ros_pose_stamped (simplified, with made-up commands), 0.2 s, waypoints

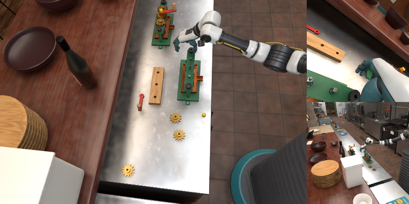R 545 -615 129, -1 0 -100, 94 -34 -1, 70, tips 13 1 124, 24 87 125, 7 87 126, -10 40 66, -21 39 59. Base. Camera 641 140 1078, 8 -45 -89, -99 4 -11
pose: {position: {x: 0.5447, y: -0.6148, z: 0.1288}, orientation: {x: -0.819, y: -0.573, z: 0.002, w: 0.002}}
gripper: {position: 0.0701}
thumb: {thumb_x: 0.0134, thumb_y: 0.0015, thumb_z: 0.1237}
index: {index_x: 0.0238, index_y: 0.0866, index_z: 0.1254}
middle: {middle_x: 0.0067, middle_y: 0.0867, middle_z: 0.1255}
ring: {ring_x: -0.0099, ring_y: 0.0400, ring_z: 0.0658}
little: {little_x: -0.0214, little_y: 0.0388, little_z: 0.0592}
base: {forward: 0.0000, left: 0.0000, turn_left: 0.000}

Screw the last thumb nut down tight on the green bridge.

pose: {position: {x: 0.5592, y: -0.6141, z: 0.1296}, orientation: {x: -0.820, y: -0.573, z: 0.001, w: 0.000}}
gripper: {position: 0.0568}
thumb: {thumb_x: 0.0152, thumb_y: 0.0123, thumb_z: 0.1248}
ring: {ring_x: -0.0099, ring_y: 0.0400, ring_z: 0.0657}
little: {little_x: -0.0210, little_y: 0.0388, little_z: 0.0587}
base: {forward: 0.0000, left: 0.0000, turn_left: 0.001}
